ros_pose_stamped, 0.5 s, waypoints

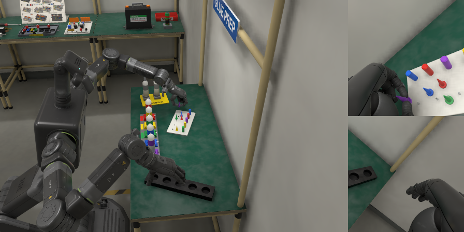R 450 -367 1023, 0 0 -100, 100 9 0, 96, tips 15 -12 123, 21 106 124, 4 106 125, -13 107 122, -28 104 102. L 597 399 805, 0 0 -100, -100 8 0, 0, tips 18 -35 106, 19 -55 108, 6 -44 67, -10 -40 60, -21 -40 54. Base. Camera 401 -1154 1898, 8 80 -60, 99 -10 0
right_pose: {position: {x: 0.4504, y: -0.3672, z: 1.0226}, orientation: {x: 0.674, y: 0.739, z: -0.001, w: 0.001}}
right_gripper: {position: 0.0960}
right_thumb: {thumb_x: 0.0150, thumb_y: -0.0120, thumb_z: 0.1231}
right_index: {index_x: 0.0211, index_y: 0.1056, index_z: 0.1242}
right_middle: {middle_x: 0.0040, middle_y: 0.1063, middle_z: 0.1253}
right_ring: {ring_x: -0.0125, ring_y: 0.1067, ring_z: 0.1216}
right_little: {little_x: -0.0281, little_y: 0.1044, little_z: 0.1022}
left_pose: {position: {x: 0.5969, y: 0.3987, z: 0.8048}, orientation: {x: -0.679, y: 0.734, z: 0.001, w: 0.001}}
left_gripper: {position: 0.0000}
left_thumb: {thumb_x: 0.0176, thumb_y: -0.0347, thumb_z: 0.1059}
left_index: {index_x: 0.0187, index_y: -0.0550, index_z: 0.1076}
left_middle: {middle_x: 0.0065, middle_y: -0.0435, middle_z: 0.0673}
left_ring: {ring_x: -0.0097, ring_y: -0.0403, ring_z: 0.0599}
left_little: {little_x: -0.0213, little_y: -0.0400, little_z: 0.0544}
base: {forward: 0.0000, left: 0.0000, turn_left: 0.000}

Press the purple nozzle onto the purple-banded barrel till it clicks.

right_pose: {position: {x: 0.4507, y: -0.3675, z: 1.0224}, orientation: {x: 0.677, y: 0.736, z: -0.001, w: 0.002}}
left_pose: {position: {x: 0.5447, y: 0.2996, z: 0.8848}, orientation: {x: -0.678, y: 0.735, z: -0.001, w: -0.001}}
left_gripper: {position: 0.0003}
left_thumb: {thumb_x: 0.0176, thumb_y: -0.0377, thumb_z: 0.1050}
left_index: {index_x: 0.0197, index_y: -0.0510, index_z: 0.1056}
left_middle: {middle_x: 0.0065, middle_y: -0.0441, middle_z: 0.0659}
left_ring: {ring_x: -0.0098, ring_y: -0.0412, ring_z: 0.0594}
left_little: {little_x: -0.0210, little_y: -0.0409, little_z: 0.0537}
base: {forward: -0.0002, left: -0.0008, turn_left: 0.000}
